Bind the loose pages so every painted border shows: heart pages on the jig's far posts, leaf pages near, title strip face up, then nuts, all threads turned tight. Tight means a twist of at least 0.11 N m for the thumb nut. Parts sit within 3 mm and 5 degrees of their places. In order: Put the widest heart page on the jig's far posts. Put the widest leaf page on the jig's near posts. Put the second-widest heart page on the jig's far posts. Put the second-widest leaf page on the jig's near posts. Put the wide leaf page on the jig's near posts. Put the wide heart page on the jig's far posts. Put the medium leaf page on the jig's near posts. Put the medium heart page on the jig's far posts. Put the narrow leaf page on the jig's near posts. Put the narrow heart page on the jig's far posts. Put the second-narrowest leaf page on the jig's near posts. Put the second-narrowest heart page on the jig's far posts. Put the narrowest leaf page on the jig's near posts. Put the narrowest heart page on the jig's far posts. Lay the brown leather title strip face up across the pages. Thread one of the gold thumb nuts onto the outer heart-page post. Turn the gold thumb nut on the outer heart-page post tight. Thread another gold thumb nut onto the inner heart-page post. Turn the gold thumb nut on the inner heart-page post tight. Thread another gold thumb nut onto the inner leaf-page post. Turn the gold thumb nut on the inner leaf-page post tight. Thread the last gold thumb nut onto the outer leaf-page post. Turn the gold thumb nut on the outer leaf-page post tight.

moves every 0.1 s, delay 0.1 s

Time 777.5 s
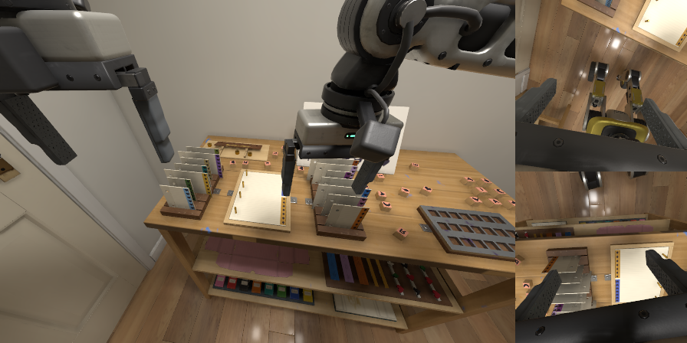C540 R528554299500600500400500496110e599509289 L459531291500600500600500504110e394496267 E498540

hold
B501500504
B503500515
B507500530
B510500544
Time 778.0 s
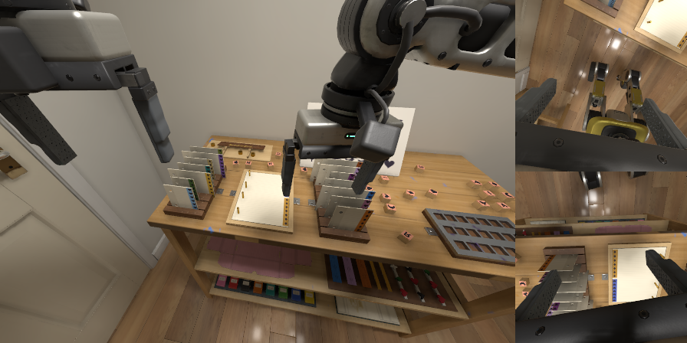C540 R528554299500600500400500496110e600509288 L459531291500600500600500504110e394496268 E498540

R499500501 B512501555
L499500500 B514501563
R499500500 B516501569
B516501572
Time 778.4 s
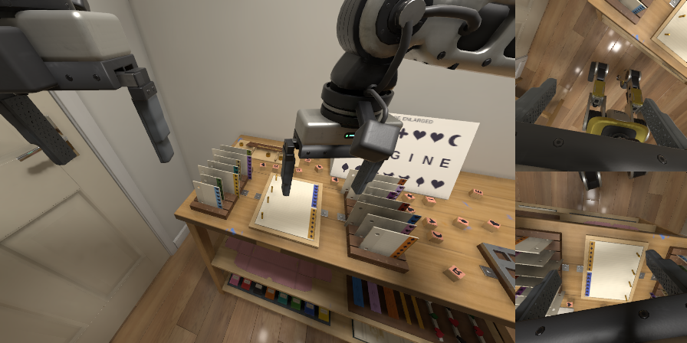C540 R528554299500600500400500496110e601509286 L459531291500600500600500504110e395496269 E498540

B516501571
B515501566
B513501559
B510501549
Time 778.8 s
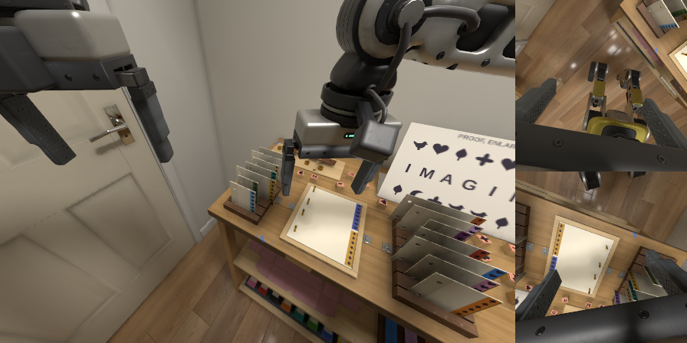C541 R528554299500600500400500496110e601509286 L459531291500600500600500504110e395496268 E498540

B508500537
B505500522
L501500500
R501500499 L501500500 B500500493
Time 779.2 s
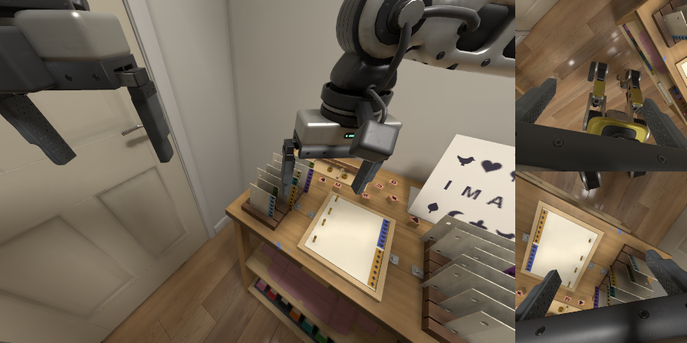C541 R528554299500600500400500496110e599509289 L459531291500600500600500504110e394496266 E498540

B500500480
B500500468
R501500501 L501500501 B500500457
L501500500 B500500447
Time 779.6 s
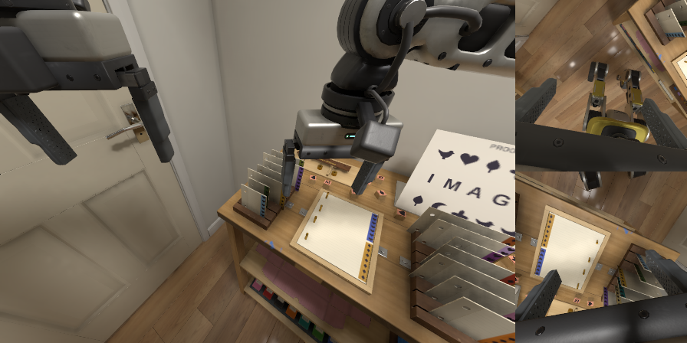C541 R528554298500600500400500496110e598509291 L459531291500600500600500504110e393496265 E498540

B500500439
R501500500 B500500433
B500500428
B500500425
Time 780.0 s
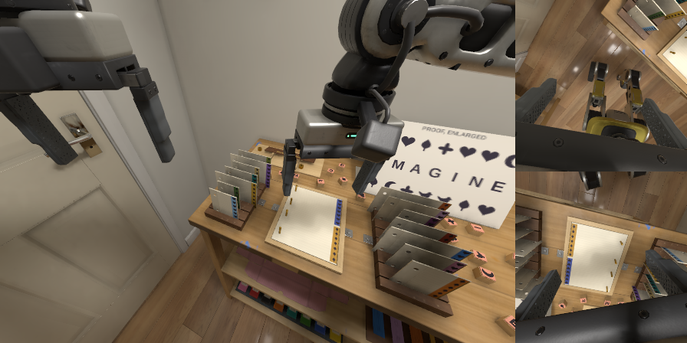C541 R529554299500600500400500496110e598509291 L459531291500600500600500504110e393496264 E498540

B500500424
B500500426
B500500431
L500500500 B500500437
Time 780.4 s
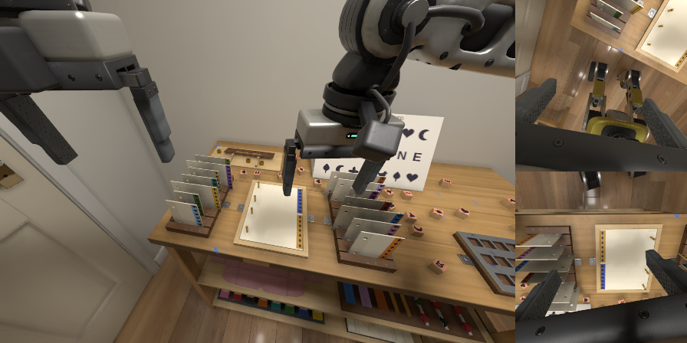C540 R529554299500600500400500496110e598509291 L459531291500600500600500504110e393496264 E498540

B500500445
B500500454
B500500465
R499500500 B500500478
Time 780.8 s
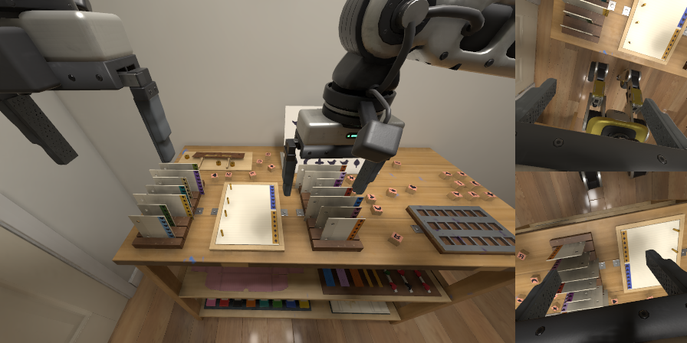C540 R529554299500600500400500496110e598509290 L459531291500600500600500504110e393496265 E498540

B500500490
L499500499
R499500500
hold
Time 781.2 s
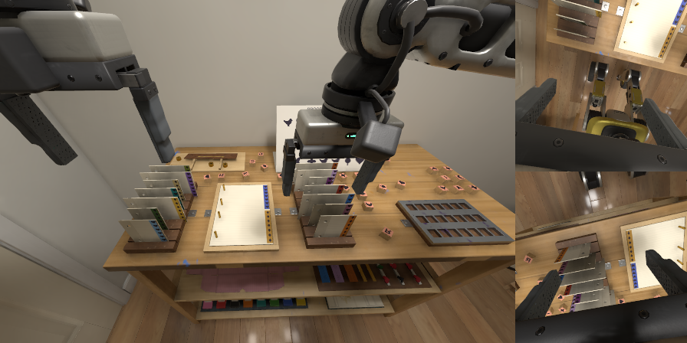C540 R528554299500600500400500496110e599509289 L459531291500600500600500504110e394496267 E498540

hold
R502500503500505500500 L497503504500505500500
R503501506500510500500 L494506507500510500500
R504501509500514500500 L492508510500514500500
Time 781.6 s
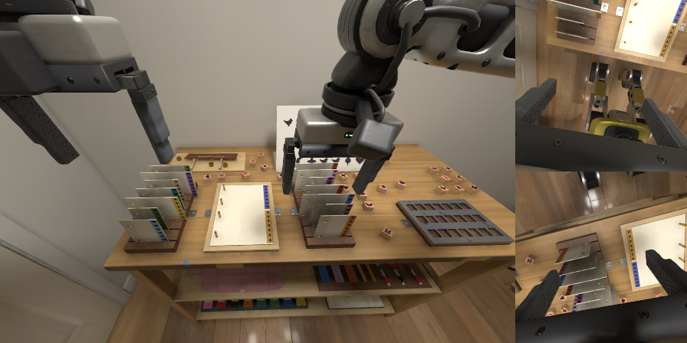C540 R529554299500600500400500501110e599509289 L458532292500600500600500499110e393497267 E498540

R506501510500517500500 L491509512500517500500
R507501511500519500500 L490510513500519500500
R506501511500519500500 L490511513500519500500
R505501510500518500500 L490511513500518500500
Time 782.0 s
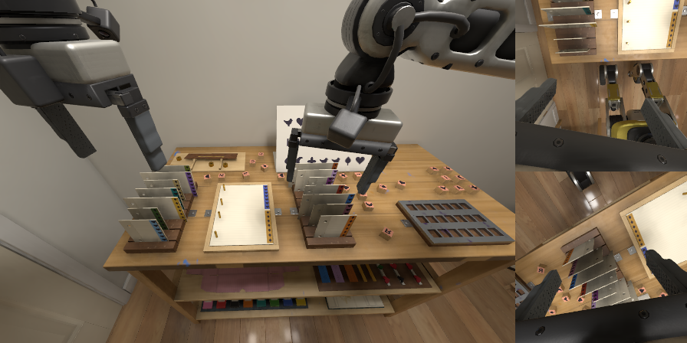C540 R531554304500600500404500528110e601510288 L454536297500600500596500472110e391502268 E498540

R506502511500518500500 L490510513500518500500
R506502511500519500500e502497497 L490510513501519500500
R506501511500519500500 L490510513501519500500
R506500511501518500500 L490510513500518500500
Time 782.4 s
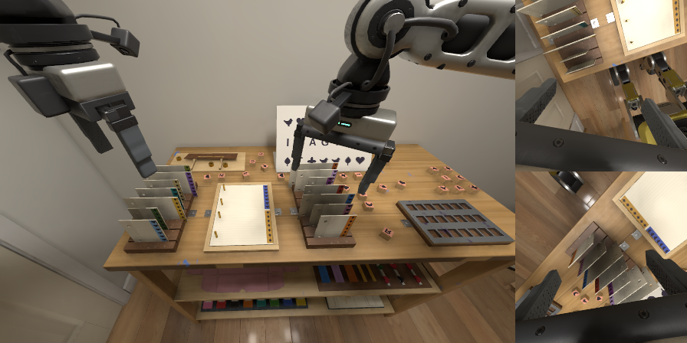C540 R534555309500600500416500554110e602509287 L450541303500600500584500446110e389507269 E498540

R506501511500518500500 L490510513500518500500e498506500
R506502511500518500500 L490510513500518500500
R506502510500518500500 L490510513500518500500
R505501510500518500500 L490511513500519500500
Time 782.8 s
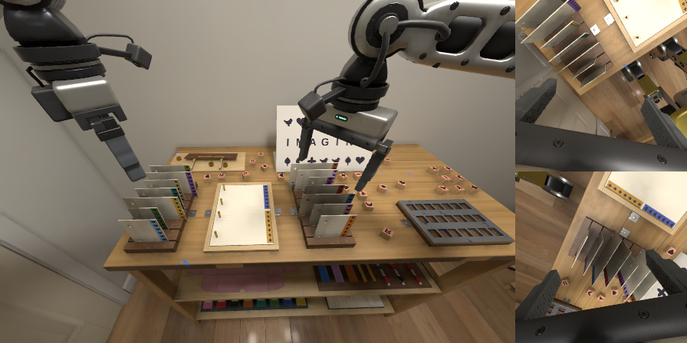C540 R536555313500600500431500573110e603509286 L446545308501600500569499428110e388510269 E498540

R505501511500518500500 L490510513501519500500
R506501511500519499500 L490510513501518500500
R506502510500519499500 L490510513500518501500
R506501511500518500500 L490510513500519501500
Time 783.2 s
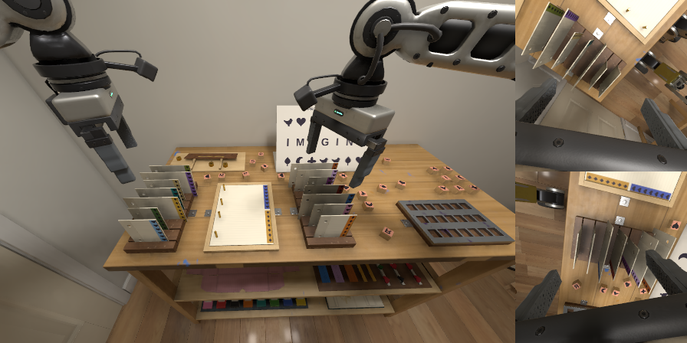C540 R539556318500600500455500589110e603510286 L441550314501600500546500411110e387514270 E498540

R506501511500518500500e501497498 L490510513500519500500
R506501511500518500500 L490510513500518500500
R505501510501517500500 L490510512501517500500e499503500
R505501508501514500500 L492508510501514500500e499501499
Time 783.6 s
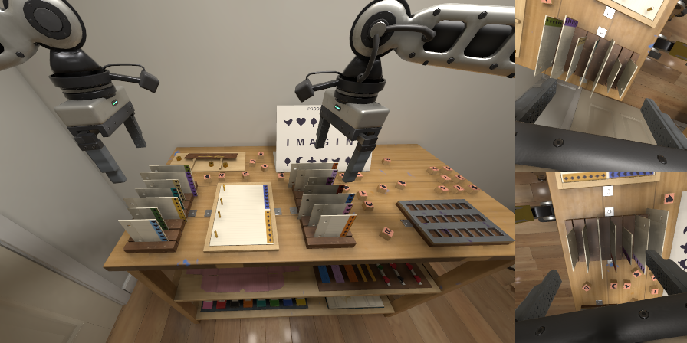C540 R542556323500600500485500599110e603509286 L436555320500600499516499401110e387517271 E498540

R504501506500510500500 L494506507500511500500
R502500503500506500500
R500500501
hold
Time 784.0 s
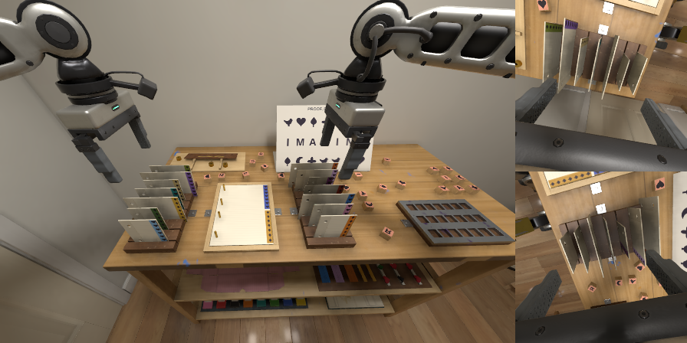C541 R543557325500600500498500600110e603509286 L434557323500600500503500400110e387518271 E498540

hold
L497506507500500496460
L494513514501500491460
L491518520501500488460
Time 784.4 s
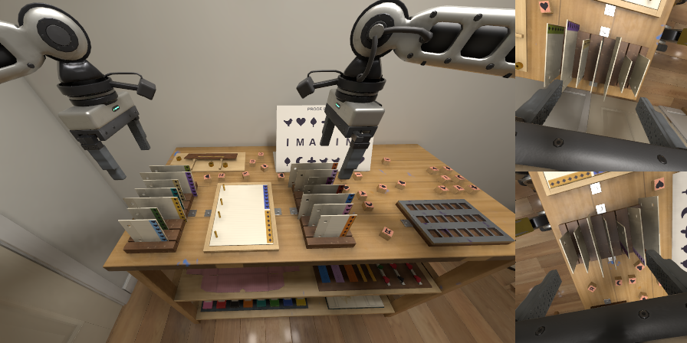C540 R543557325500600500498500600110e603509286 L434558324502600500502500400096e386519271 E498540

L489520524500500486460
L489522525500500485460
L489522525501499484461
L485522524501499485500
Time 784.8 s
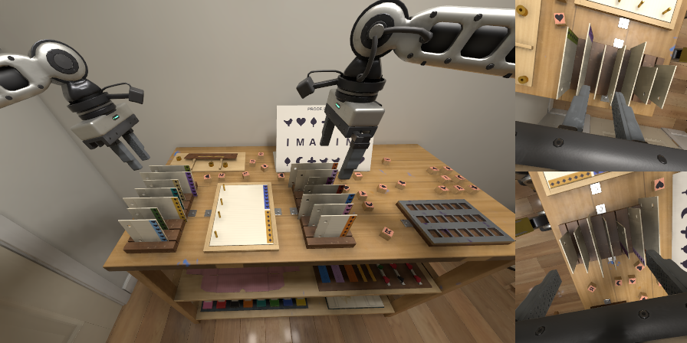C540 R543557325500600500498500600110e603509286 L429568335526597500502499400030e385525270 E498540

L482522521501500487500
L482518512501500492500
L483513504
L489506500
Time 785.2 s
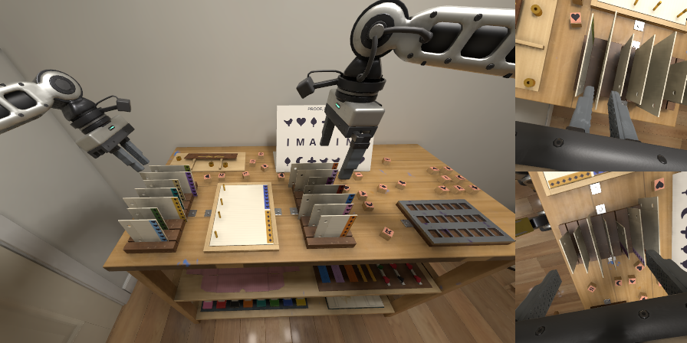C541 R543557325500600500498500600110e603509286 L421576342541591501503500400020e385531271 E498540

hold
hold
hold
L500505500
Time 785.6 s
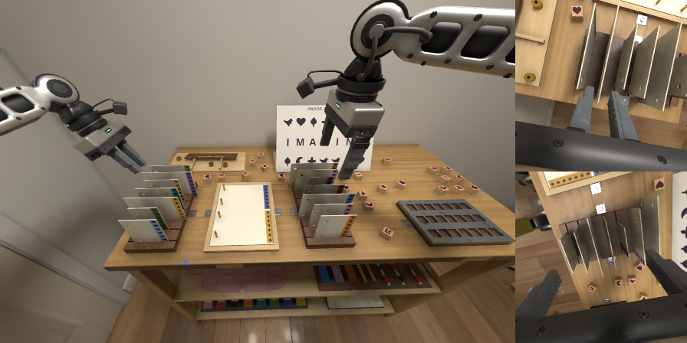C540 R543557325500600500498500600110e603509286 L419577342541591501503500400020e385532270 E498540

L500511500
L500514500
L500515499e499502499
L500512497e498499498
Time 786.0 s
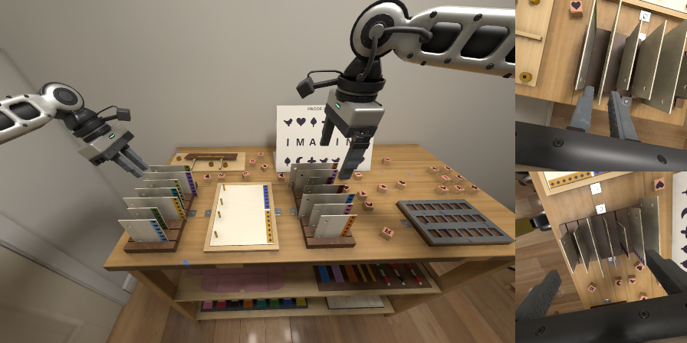C540 R543557325500600500498500600110e603509286 L419581342541591501503500400020e385534270 E498540

L500506497e498499497
L500503498e499502498
hold
hold
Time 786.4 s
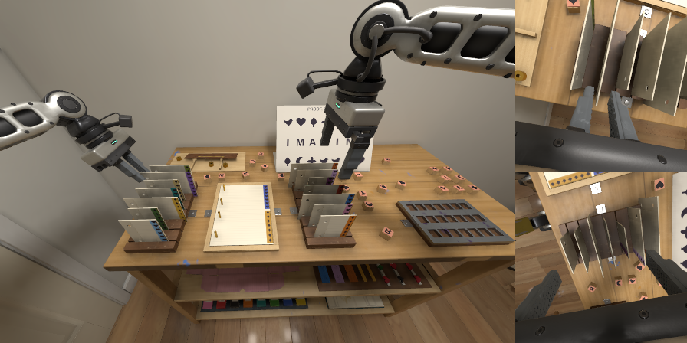C540 R543557325500600500498500600110e603509286 L419585341541591501503500400020e384534269 E498540

L500499500500500500480
hold
L500500500
hold
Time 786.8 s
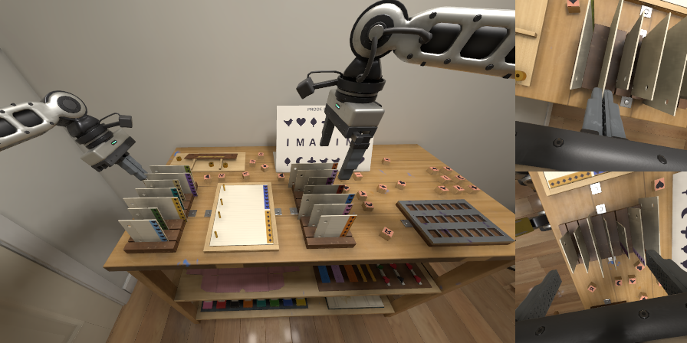C540 R543557325500600500498500600110e603509286 L419585341541591501503500400001e384534269 E498540

L500498500
L501488500
R498501500501500500500 L502475500
R490503498505500500500 L507461500
R481506495509500500500 L514451500
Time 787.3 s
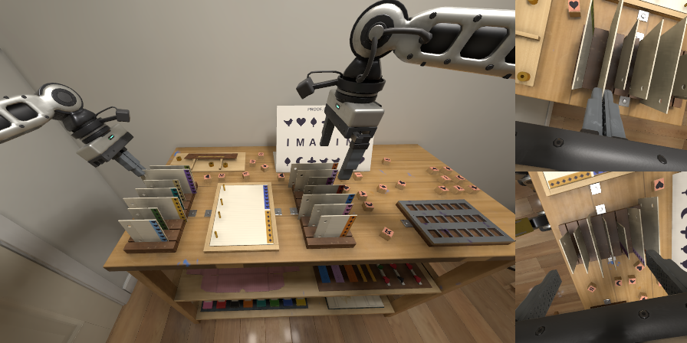C540 R542557325500600501498499600110e603509286 L420579341541591502503500400001e384532269 E498540

R473508493513500500500 L519448500499500500500e508479509
R467510493516500501500 L522453498497500500500
R464510492517500501500 L534473493490500500500
R464510492517500501500 L547493488484500499500
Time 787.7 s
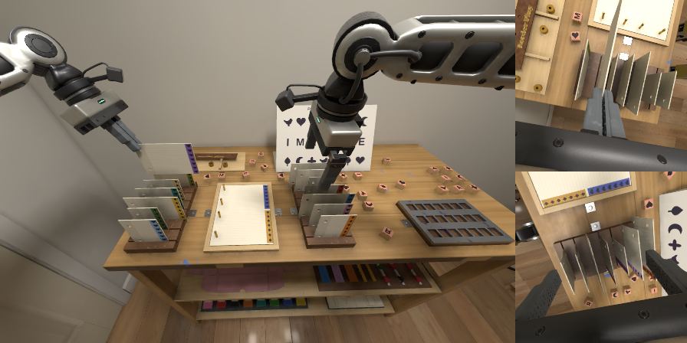C540 R531560323500598519498481598110e599507288 L427558341541591500503499400001e387524273 E498540

R465510493517499501500e472489512 L552504486481500499500
R464510492518499500500 L551506486481500499500
R464509491518500501500 L547509487481500499500e528502525
R464509491517500501500 L543513489481501499500e530505524
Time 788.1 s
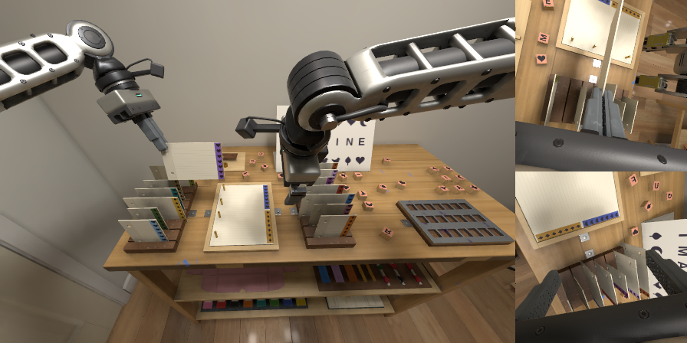C540 R515565319499589545497455589110e587503294 L449557335541588476503472404001e397524284 E498540

R465509492517500501500 L539517491481500499500e530511522
R466508492517500501500 L538519492481500499500e532513520
R472506493514500501500 L543518490483500499500
R480505495509500500500 L547515488486500500500
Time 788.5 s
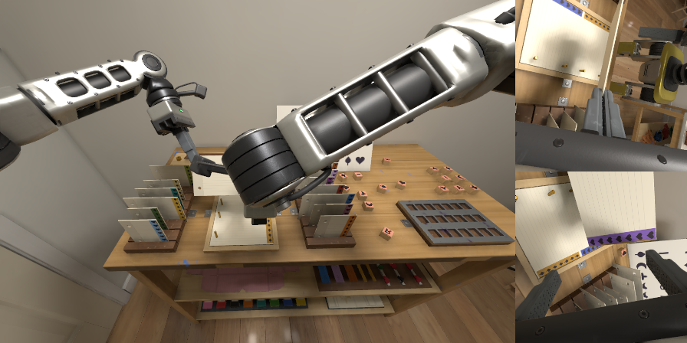C540 R500568315498574567498433574110e565501299 L467564331542577451502446416001e411527293 E498540

R490503497505500500500 L541510490490500500500
R497501499 L530506493494500499500
L515503496497500499500
L504501499499500500500
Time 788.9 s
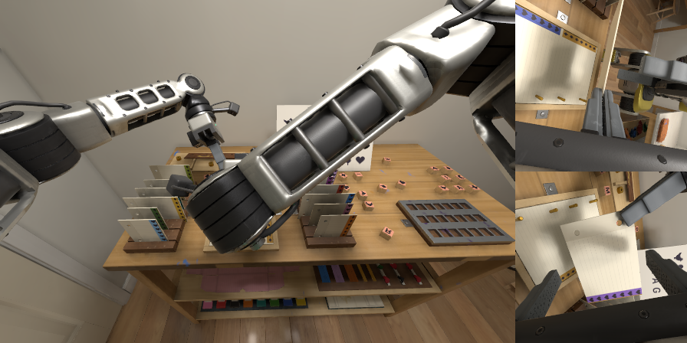C540 R494570314498568573498427568110e555501300 L484568327542567439502433426001e423533299 E498540

L500500500
hold
hold
R500503504
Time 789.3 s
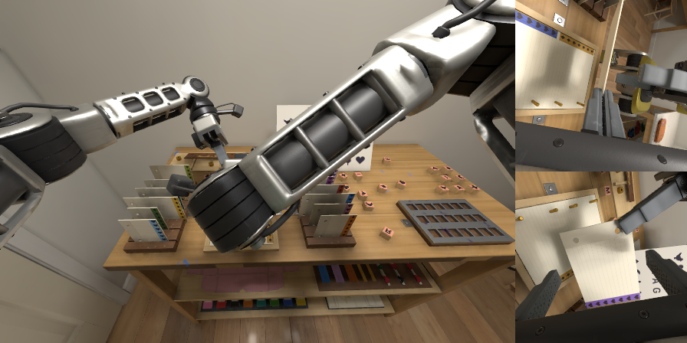C540 R494570314498568573498427568110e555501300 L485569326542567439502432427001e424533299 E498540

R500508509
R500511513499500500500
R500512514
R501511512
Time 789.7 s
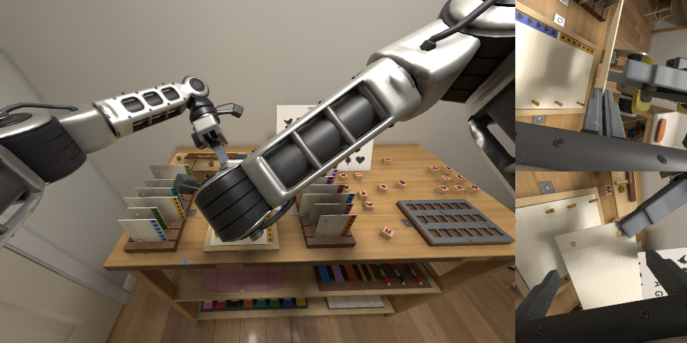C540 R494573318498569573498427568110e556503301 L485569326542567439502432427001e424533299 E498540

R500508508
R500504504
R500501501
hold
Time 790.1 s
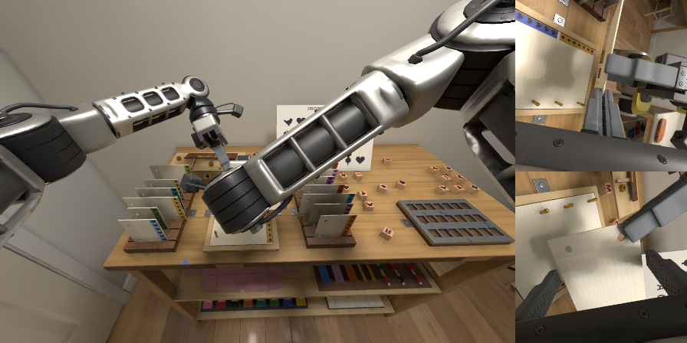C540 R494576321498569573498427569110e557506302 L485569326542567439502432427001e424533299 E498540

R500500500500501500484
hold
R500500500500500500500
hold
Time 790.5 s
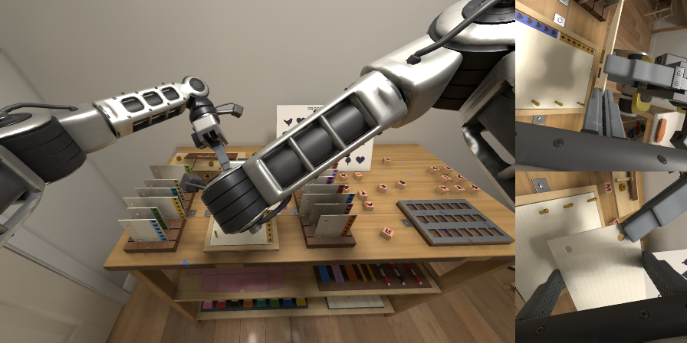C540 R494576321499569573499427569099e556506302 L485569326542567439502432427001e424533299 E498540

L500500500500500500519
hold
hold
hold
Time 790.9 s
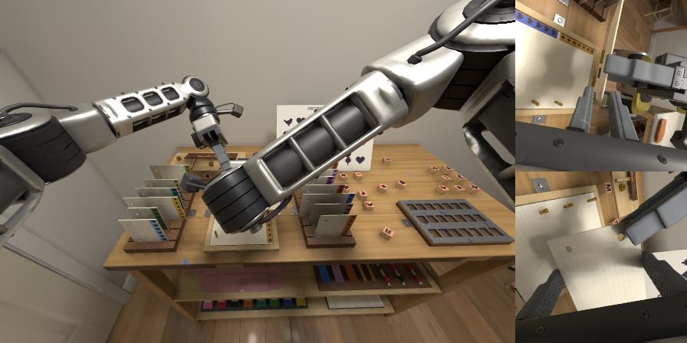C540 R494576321498569573499427569099e556506302 L485569326542567439502432427020e423533299 E498540

L498499501
L489494506
L478488511
L468486511504500502500e490486497
L462489508508501505500
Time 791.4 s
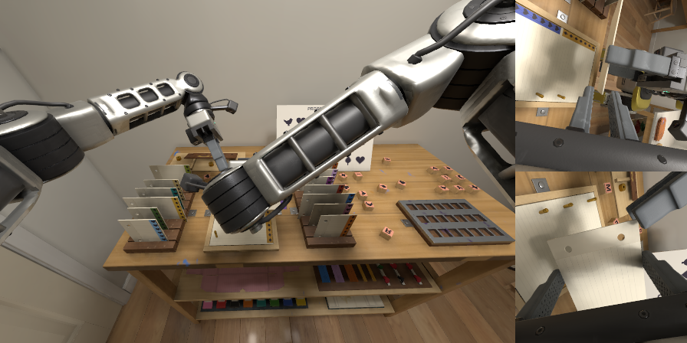C540 R494576321498569573499427569099e556506302 L480566329542567439502432427020e423532299 E498540

L464496500511503507500
R499500500499500500500 L470504493514504508540
R497504504495500500500 L473507490516504509540
R494509508490500500500 L473507490516503509540
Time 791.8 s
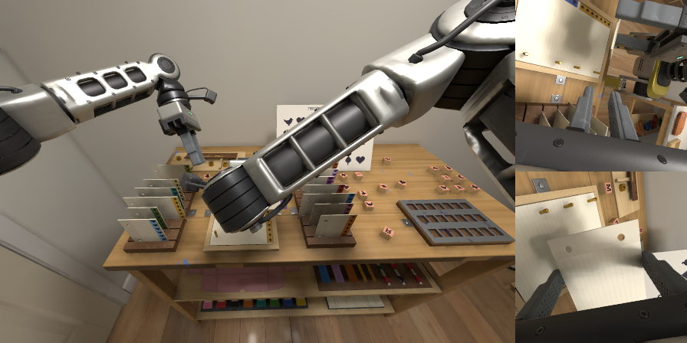C540 R494576321498569572498428569099e557506302 L465564329533580450505445417022e412526294 E498540

R492512513485500500500 L473507491515503509540e471489479
R491514515482500500500 L473507491515503509540e473492479
R491515515481500500500 L473507490515504509519e474496478
R490515515481499500500 L473507490515504509500e475496476
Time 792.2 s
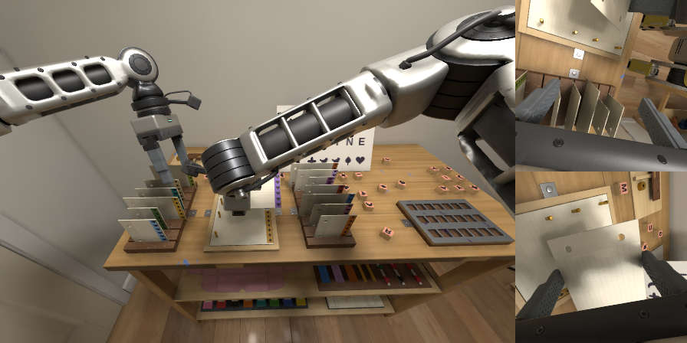C540 R491582326499583556498444583099e559510303 L453568325519593470507468406102e399523285 E498540

R490514515481499500500 L473505491516503509500
R490514515481500500500 L474504491515503509500
R490513515482500500500 L479504493512503507500
R491514515482499499500 L485503495508502505500
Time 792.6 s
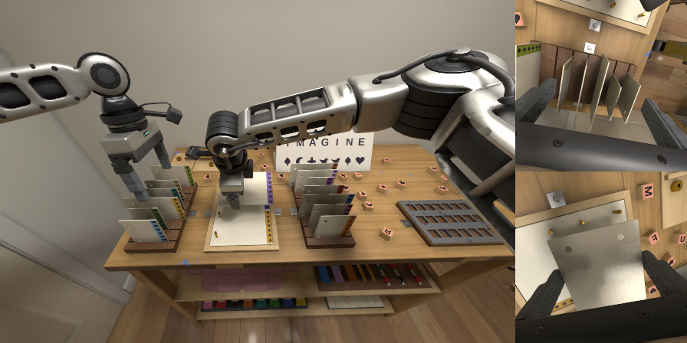C540 R487588333499596529498471596099e556518305 L441570321505600492504492400110e388522274 E498540

R491515515482500499500 L492502497504501503500
R492516514484500500500
R495514508491500500500
R499511503
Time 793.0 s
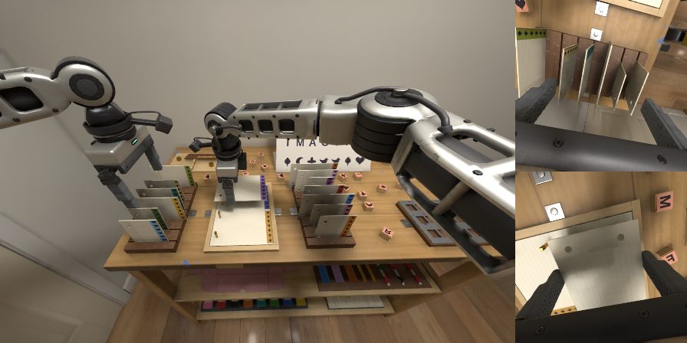C540 R483594339500600505498495600099e546528306 L437571319500600500503500400110e385522270 E498540

hold
hold
hold
R500502500
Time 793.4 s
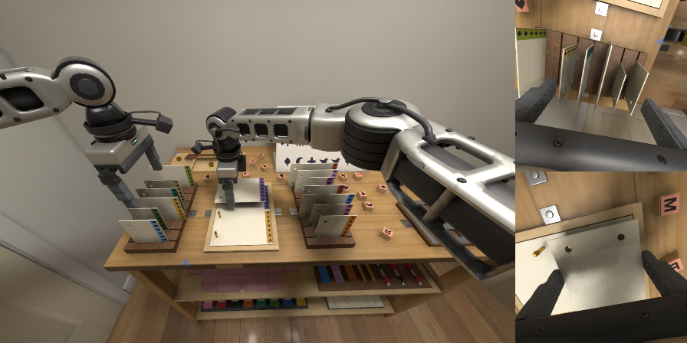C540 R482598340500600500497500600099e545531305 L437571319500600500503500400110e385522270 E498540

R500503500
R500504500
R500505500
R500509500
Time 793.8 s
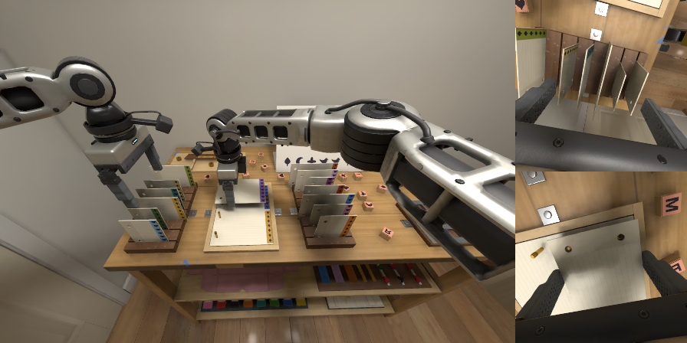C540 R482599340500600500497500600099e545531305 L437571319500600500503500400110e385522270 E498540

R500512500
R500513500
R500511500500500500511
R500506500
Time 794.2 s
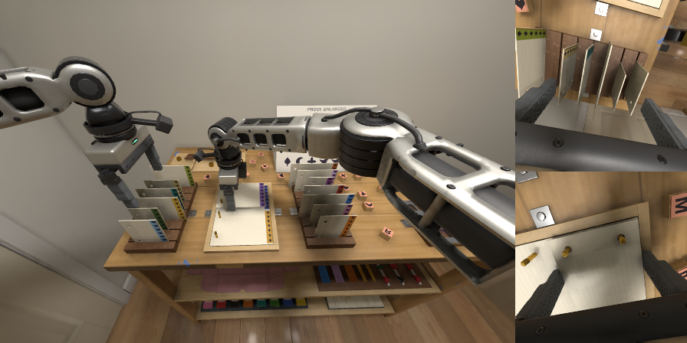C540 R482604340500600500497500600099e544534305 L437571319500600500503500400110e385522270 E498540

hold
hold
R500499500
R500490500
R502477501
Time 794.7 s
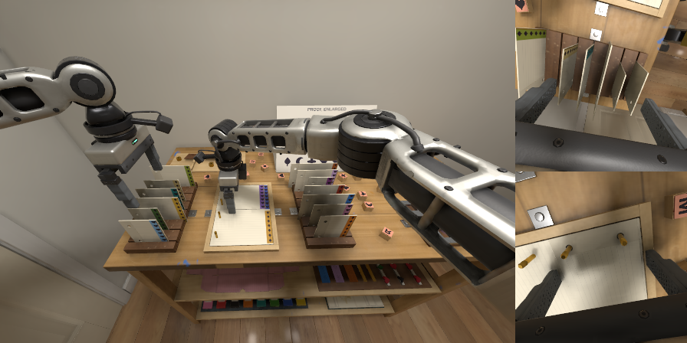C540 R482604340500600500497500600110e544535305 L437571319500600500503500400110e385522270 E498540

R512467501
R524463500499500500460
R532461501499500500460
R535462501500500501460
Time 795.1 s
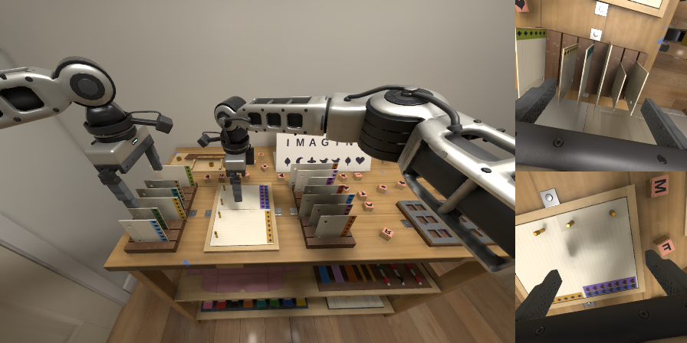C540 R490590340500600500497500600093e551527306 L437571319500600500503500400110e385522270 E498540

R538466502500500502460
R541472505499500504460
R544483509499500507481
R546492512500500510500
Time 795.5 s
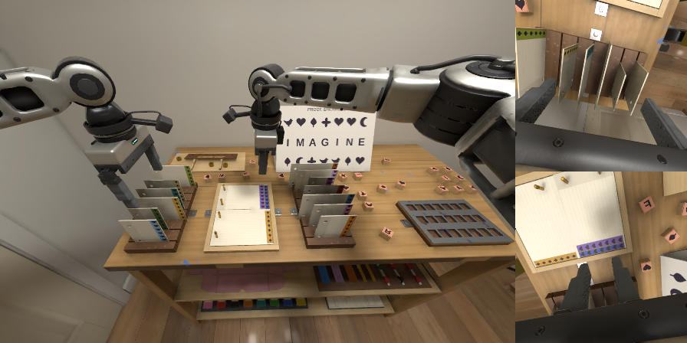C540 R507576342495600500497500600020e568520305 L437571319500600500503500400110e385522270 E498540

R547498514499499512500
R547499514499499513500
R547499515499500513500e539511482
R547499514499500513500e533508482
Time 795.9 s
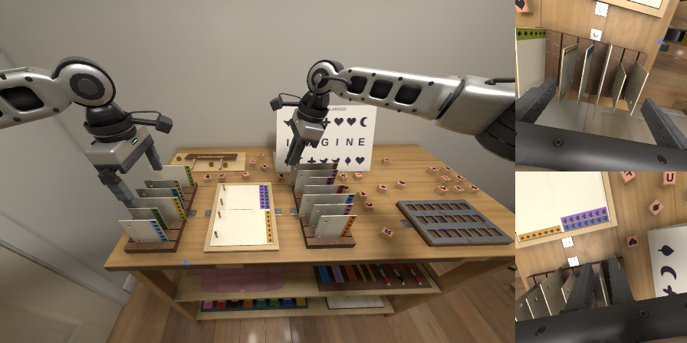C540 R528574348476597499497500600020e589523299 L437571319500600500503500400110e385522270 E498540

R546500514500500512500e528510483
R545503512500500510500
R537506508500500506500
R526509503
